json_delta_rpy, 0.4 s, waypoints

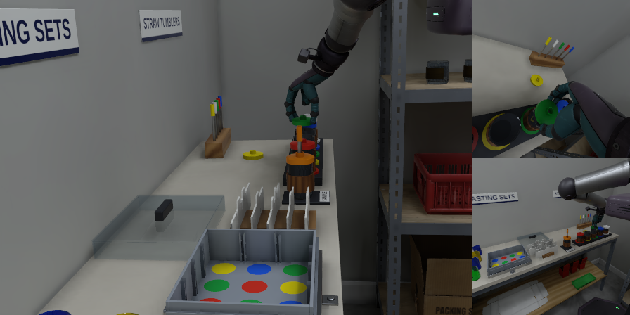R 433 -161 121, 1 -1 -100, 75 -66 1, 51, tips 15 14 124, 24 80 126, 6 80 125, -10 43 56, -22 41 51. Base. Camera 374 1251 385, 16 -95 -25, -99 -16 -5

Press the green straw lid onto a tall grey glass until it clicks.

{"arm": {"position": {"x": -0.8, "y": 3.1, "z": -10.4}, "rotation": {"roll": -4.0, "pitch": 6.2, "yaw": -0.6}, "grip": 0.38, "thumb": {"thumb_x": 1.1, "thumb_y": 14.3, "thumb_z": -2.3}, "index": {"index_x": -0.8, "index_y": -7.7, "index_z": -0.6}, "middle": {"middle_x": -0.1, "middle_y": -6.7, "middle_z": -1.2}, "ring": {"ring_x": -0.1, "ring_y": 0.3, "ring_z": -0.2}, "little": {"little_x": 0.7, "little_y": -0.9, "little_z": 0.8}}, "base": {"forward": 0.0, "left": 0.1, "turn_left": 0.0}}
